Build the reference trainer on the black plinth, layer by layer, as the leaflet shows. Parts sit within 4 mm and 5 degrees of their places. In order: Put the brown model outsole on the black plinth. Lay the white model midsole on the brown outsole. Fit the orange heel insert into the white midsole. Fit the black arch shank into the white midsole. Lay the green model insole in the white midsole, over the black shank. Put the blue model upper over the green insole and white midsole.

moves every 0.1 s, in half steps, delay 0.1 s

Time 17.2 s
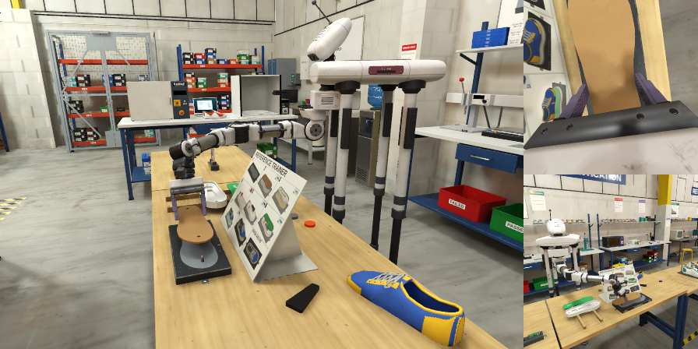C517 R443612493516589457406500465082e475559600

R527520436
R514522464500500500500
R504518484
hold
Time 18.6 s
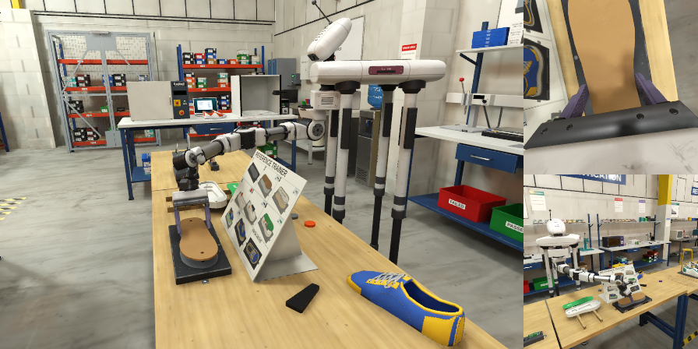C517 R445618487516588456406500466082e480562591

R500510500
R500510500
R500510500
R500510500
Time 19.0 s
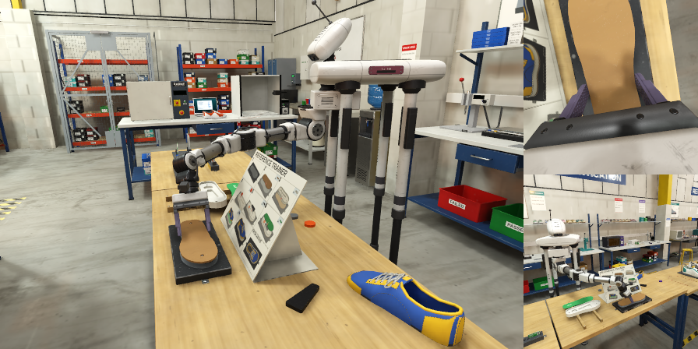C517 R445621487516589456406500466082e481563591

R500510500
R500510500
R500508500500500500514
hold
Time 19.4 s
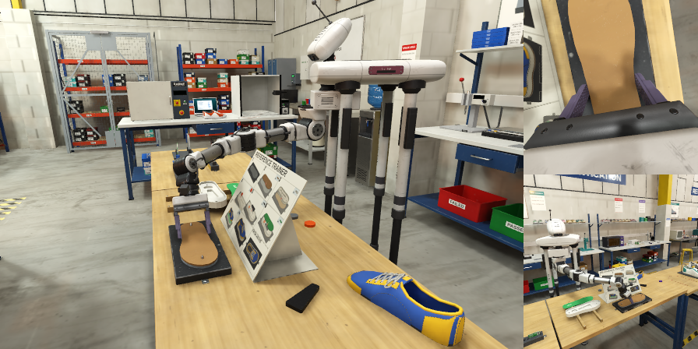C517 R445623487516589456406500466082e481565590

R500502500
hold
hold
hold
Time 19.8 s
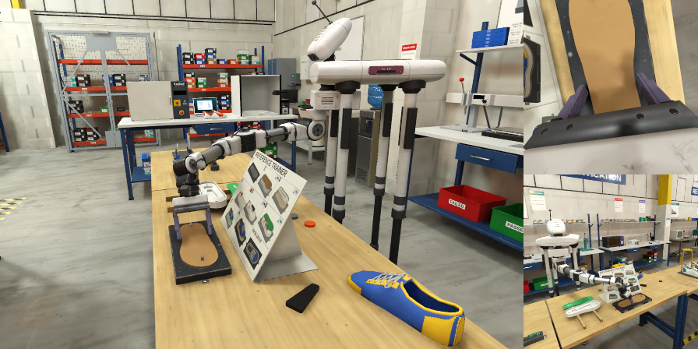C517 R445623487516589456406500466096e481565590

hold
hold
R500494502
R499484506
R498470518
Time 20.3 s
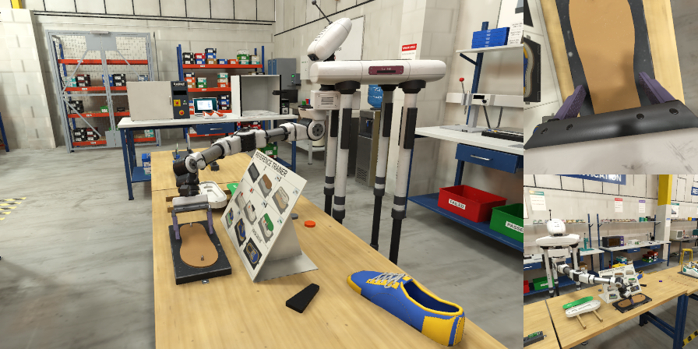C517 R445621487516589456406500466096e480564591

R496460536500500500508
R491462568
R491470592
R493480605
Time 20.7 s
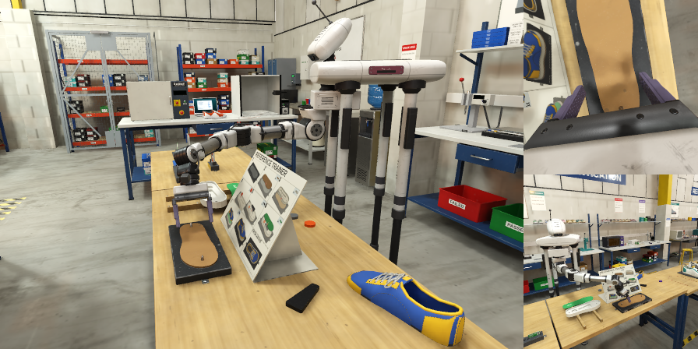C517 R443614500515589456406500467104e473559607

R496486608502500498500
R497490610e481480612
R495492612e489478612
R495494612
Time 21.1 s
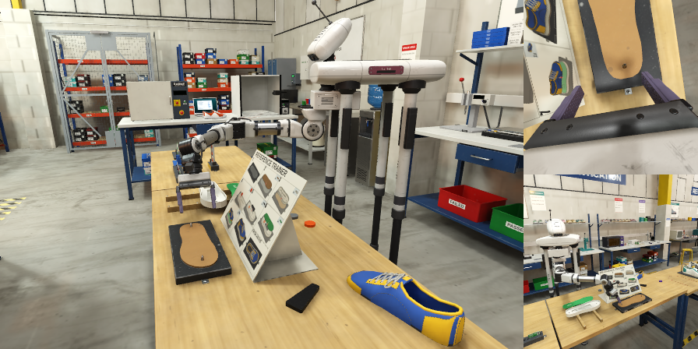C517 R442612525515589457406500467104e468555631

R496494610
R496492610
R496492610502500500500
R494492609
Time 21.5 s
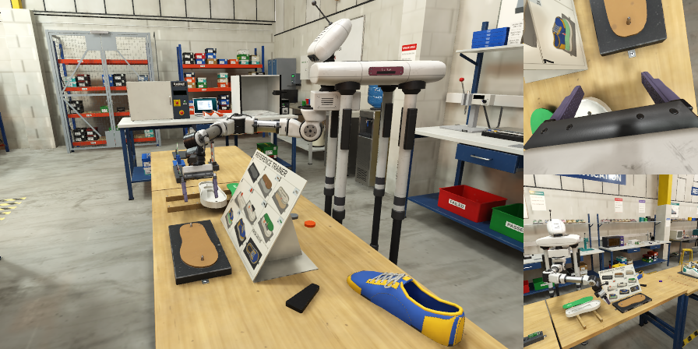C517 R441610548514589457406499467104e469554653

R494492609
R494490609
R494490609
R494490609
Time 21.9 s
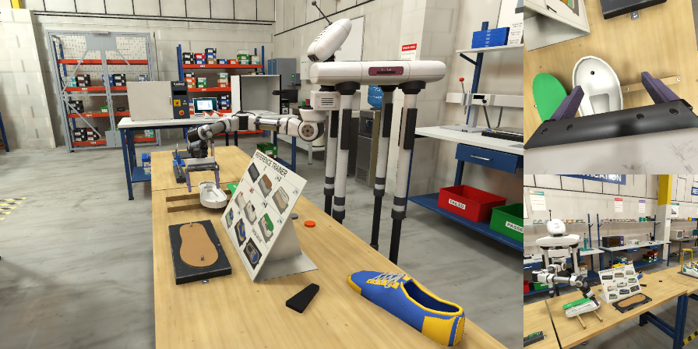C517 R440608568514589457406499467104e475553672

R494490607
R494492605
R495496602502500498500
R497506584
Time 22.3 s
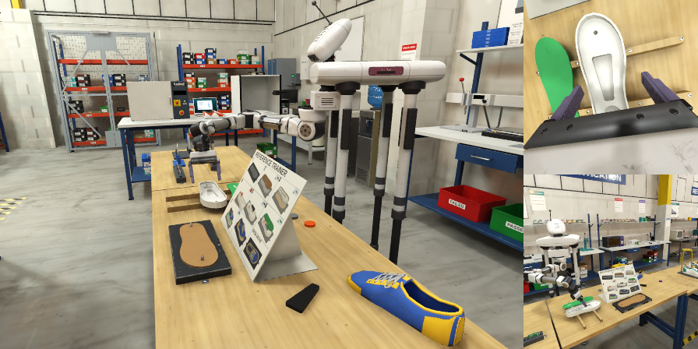C517 R439607590514590458406500467104e484553688

R499514559
R501520531
R502518509
hold
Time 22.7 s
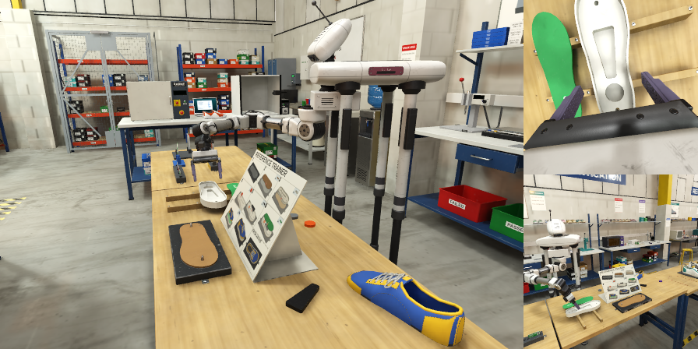C517 R439610598515590458406500467104e487555693

hold
hold
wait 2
R501510496
R504520491
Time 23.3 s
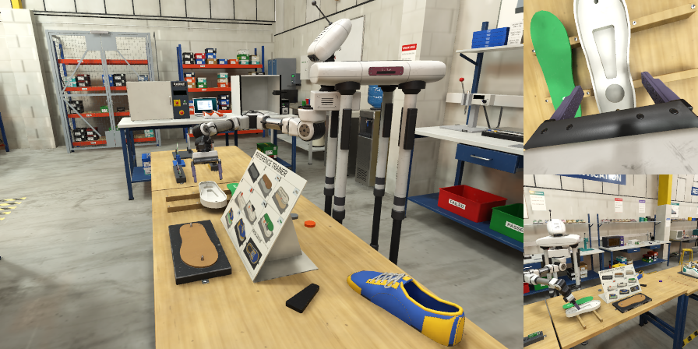C517 R439611598515590458406500467104e487556693

R506532485500502502500
R506536483
R508538483500500500500
R507534485
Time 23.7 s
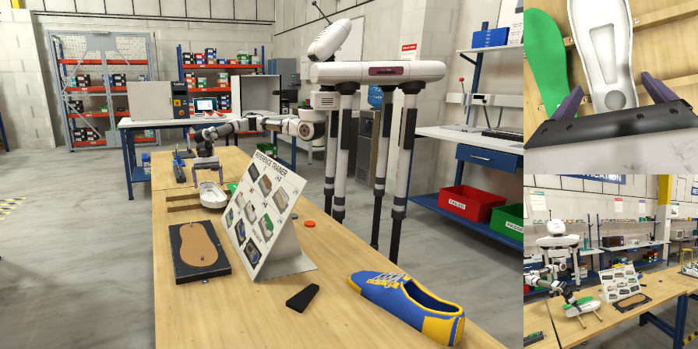C517 R440618595514590458405500468104e486559692

R505524489
R501512494
hold
R500502500
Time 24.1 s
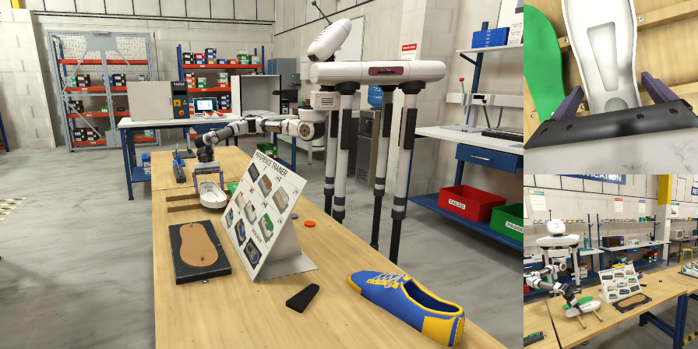C517 R441621593514590458405500468104e485560691

R500500500500500500470
hold
hold
hold
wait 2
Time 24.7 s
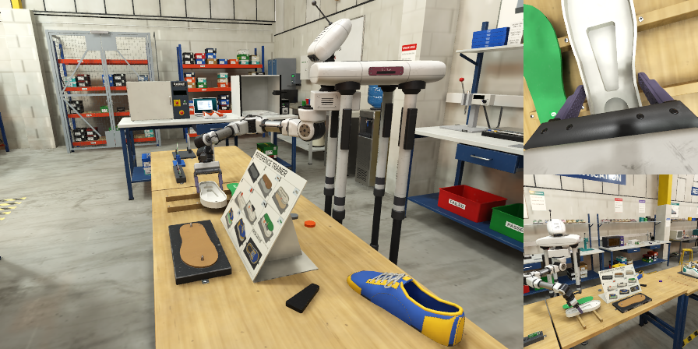C517 R441621593514590458405500468083e485560691

hold
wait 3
R500492500
R500482498
R497468485
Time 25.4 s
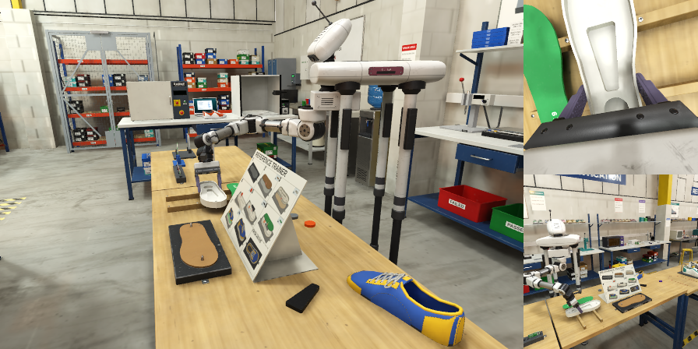C517 R441619593514590459405500468083e485560691

R493460468
R488462436
R486474409
R488484391
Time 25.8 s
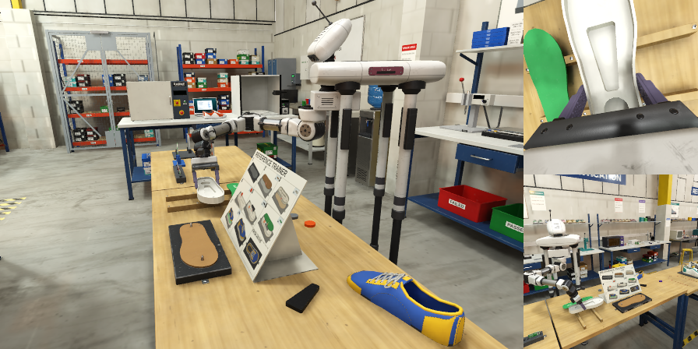C517 R438613578515590459405500467083e479556681

R491492385
R496496384
R500500385
R503500386
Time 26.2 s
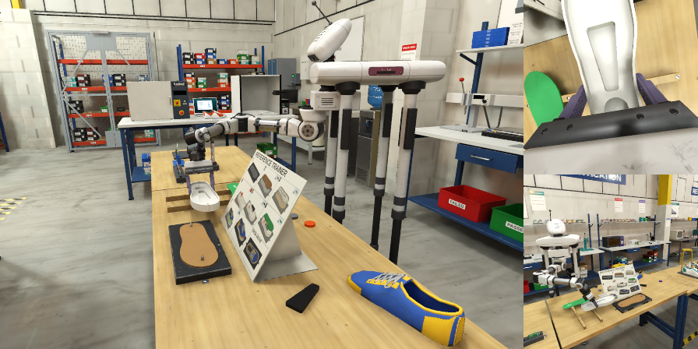C517 R438612554515590459405500468083e471556661

R506500384498498502500
R510498385
R512498386
R514496386500500500500
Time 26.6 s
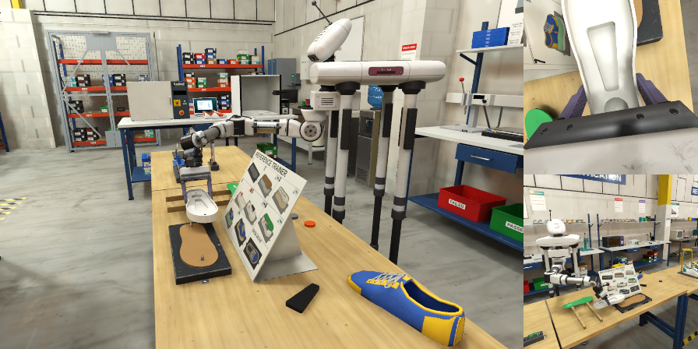C517 R440612530515590458406500466083e468556640

R514494386
R516492385
R516492387
R514494386
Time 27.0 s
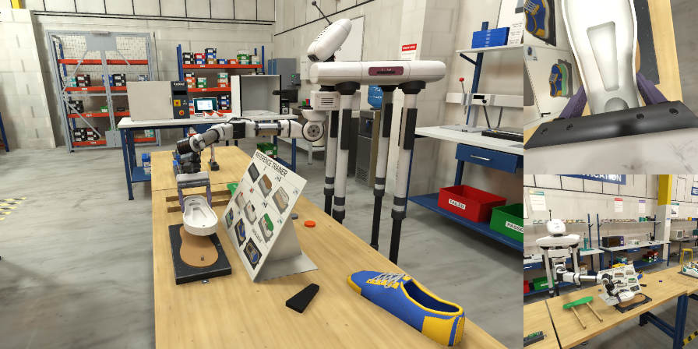C517 R443611509515590459406501466083e470556616

R511498390
R508510403498498502500
R505520425
R502524457
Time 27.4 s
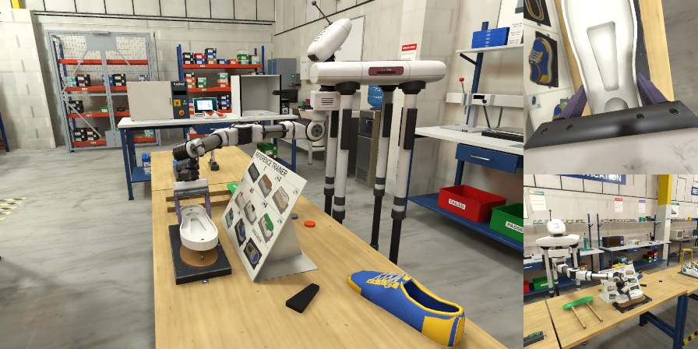C517 R445613489516590459406500465083e479559592

R498518483
R497510497
hold
hold
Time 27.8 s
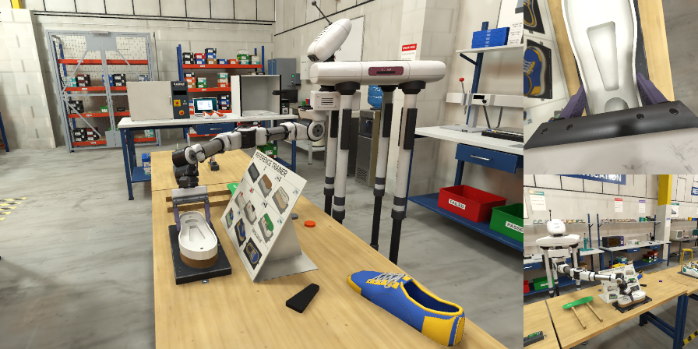C517 R445616486515590458406500466083e481561589

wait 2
R500500502
R500502502
R498506502
R498506500500502500500
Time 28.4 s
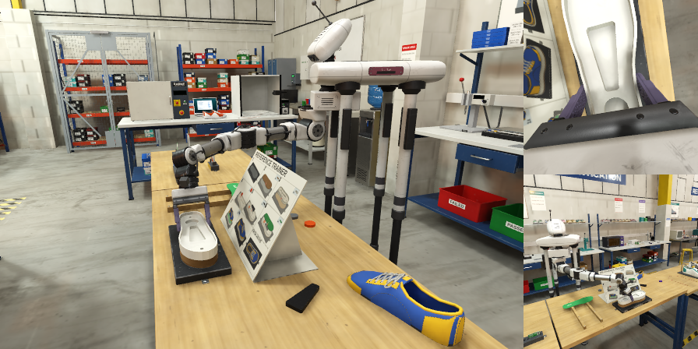C517 R444617487515590458406500466083e481561589

R500506500
R500508500
R500510500
R500512500
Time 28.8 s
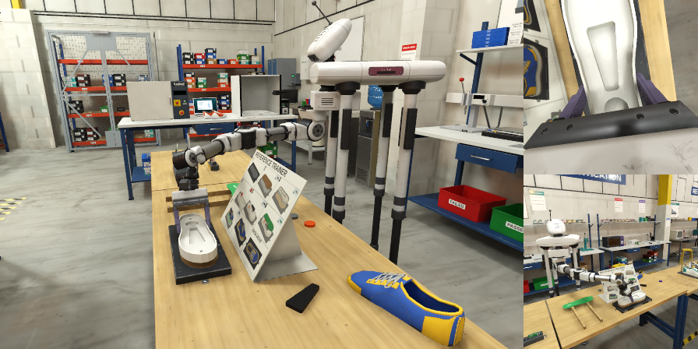C517 R445618487515590458406500466083e481562589

R500512500
R500512500
R500510500500500500513
hold
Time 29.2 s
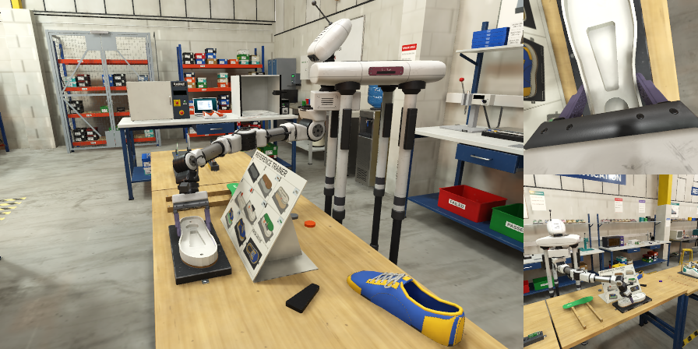C517 R445621487515590458406500466083e482563589

hold
hold
hold
hold
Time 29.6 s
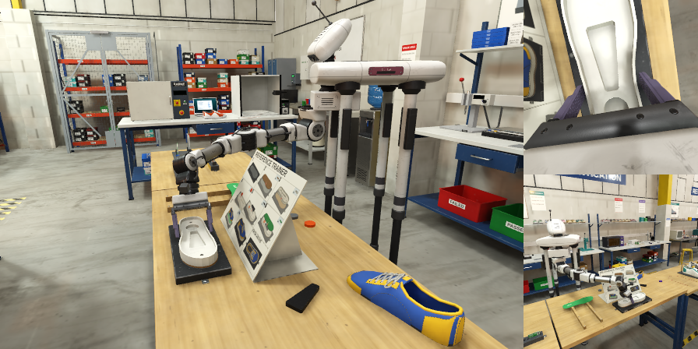C517 R445621487515590458406500466096e482563589

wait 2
R498490502
R497482503
R499470506
R500460508500500500466
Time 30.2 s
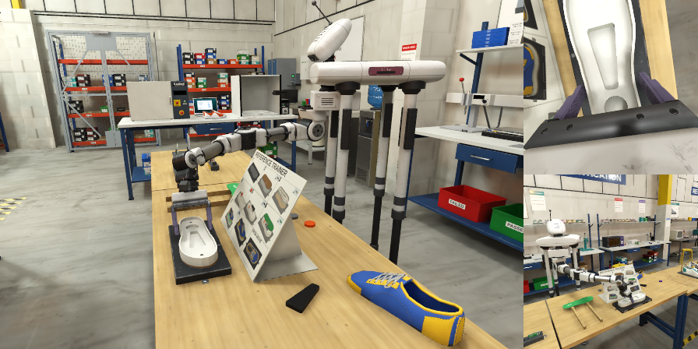C517 R444618487515590458406500466096e481561590

R505442513
R514426520
R527410525
R539402527e480438551
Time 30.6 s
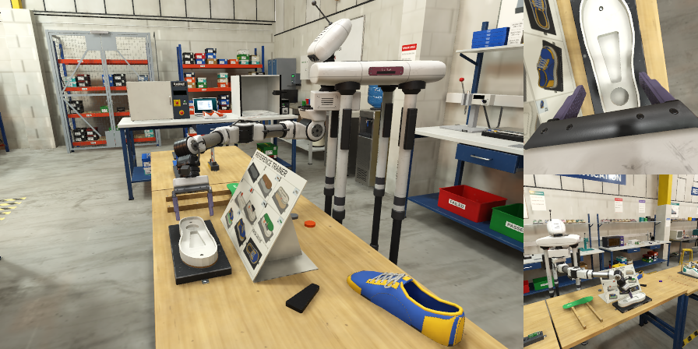C517 R447603491514590458406499466082e477553598

R551400528500502498500e484436552
R557402529e490436553
R561406530500502498500
R565408531500504498500
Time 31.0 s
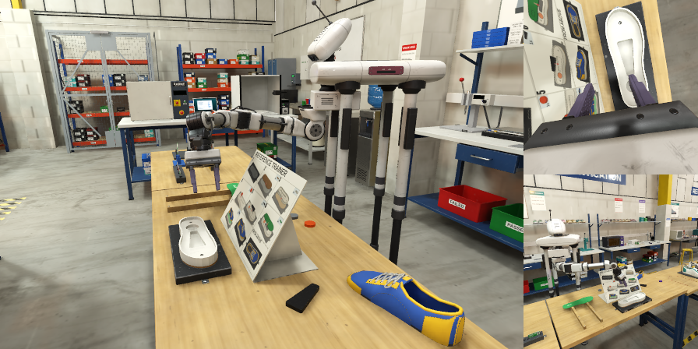C517 R458582497514590458405500468062e474540609

R571412531
R575416529500502500500
R579420530500504500500
R583426531e505466530
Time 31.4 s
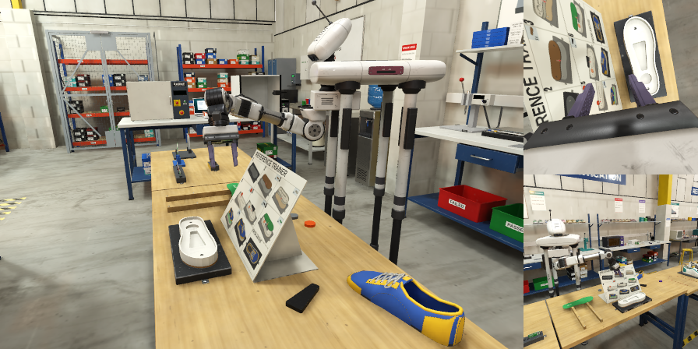C517 R474565504512590458404499471062e476528617

R589434533502504498500e499490522
R593442533e496500516
R597450534500504498500e496504509
R603460534500504500500e500496510
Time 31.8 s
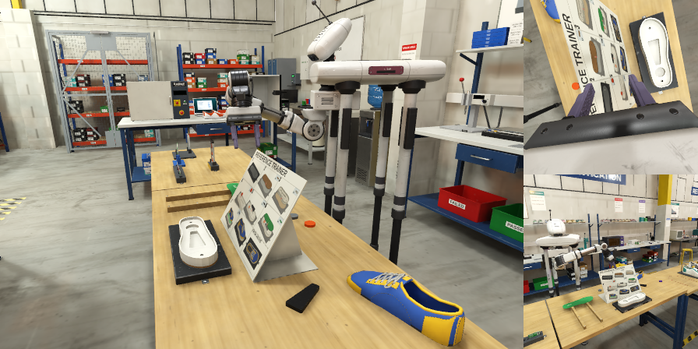C517 R493552511511590458404500473062e475526622

R605476534502504500500e501498504
R609490535502504498500e500502498
R607514535500504498500e500502498
R602534531500506500500e502494500
